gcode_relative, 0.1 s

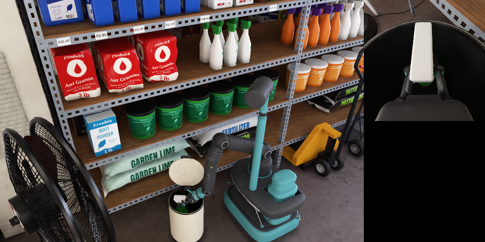R 149 609 307, 40 69 -60, 87 -50 1, 27. Camera -1162 1204 1917, 76 -36 -54, -45 -89 -3

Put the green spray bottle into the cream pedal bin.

G91 G1 X0.8 Y0.5 Z-14.1 A-3.0 B1.6 C-0.1 S18.1
